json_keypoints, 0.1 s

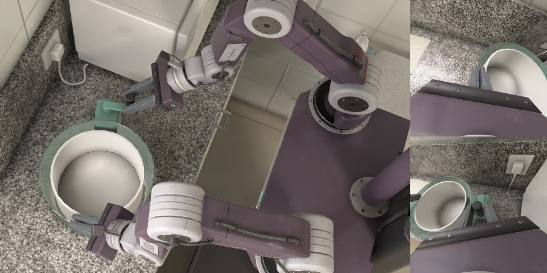R 523 -58 216, 65 35 -67, 47 -88 0, 30. L 519 245 167, 73 -8 -67, -3 -100 9, 4. Camera 278 540 1580, 3 -40 -92, -93 -35 12
{"right": {"points": [444.8, -100.6, 296.8, 511.3, -36.2, 216.5, 535.0, -80.3, 216.3]}, "left": {"points": [430.4, 254.8, 247.4, 518.1, 232.9, 167.6, 518.9, 256.4, 165.6]}}

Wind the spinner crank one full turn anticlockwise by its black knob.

{"right": {"points": [444.6, -100.6, 297.0, 511.8, -37.4, 216.7, 534.0, -78.8, 216.5]}, "left": {"points": [430.4, 254.5, 246.6, 518.1, 233.7, 166.8, 518.8, 253.6, 164.9]}}
